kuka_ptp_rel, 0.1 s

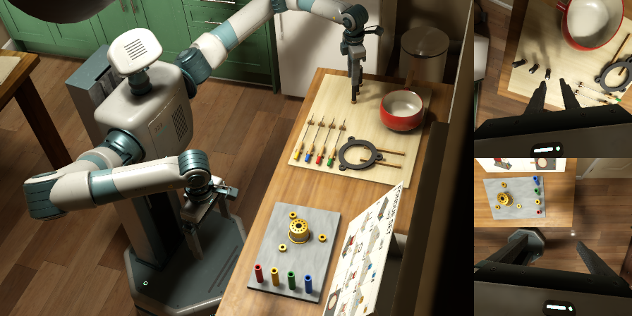R joints -24 133 42 105 130 -88 39, 501 -342 340, 0 0 -100, 0 -100 0, 128. L joints 116 75 -109 95 -82 95 58, 532 559 145, 0 -1 -100, 62 -79 1, 36. Torso joints 622. Base. Camera 1125 -1001 1588, -41 54 -74, 87 48 -13

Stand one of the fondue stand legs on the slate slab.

L: PTP_REL {A1 -0.20, A2 0.11, A3 0.07, A4 -0.12, A5 -0.10, A6 -0.10, A7 -0.22}
